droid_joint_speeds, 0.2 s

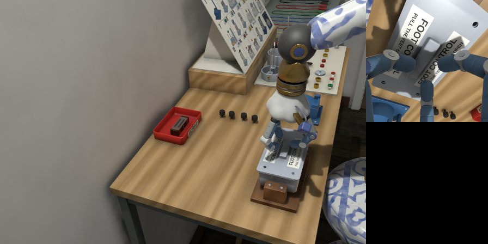R joints 8 -11 25 127 5 60 14, 335 101 95, 4 0 -100, 100 2 4, 31, tips 0 -24 133, 20 11 133, -20 12 133. Torso joints 415. Base. Camera 235 748 638, 39 -71 -59, -90 -42 -10

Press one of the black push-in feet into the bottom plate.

[0.06, 0.22, -0.20, -0.24, -0.12, 0.07, -0.62, 0.79, 0.000, 0.000, 0.000, 0.000, 0.000, 0.000, 0.000, 0.000, 0.000, 0.000, 0.000, 0.000, 0.00]
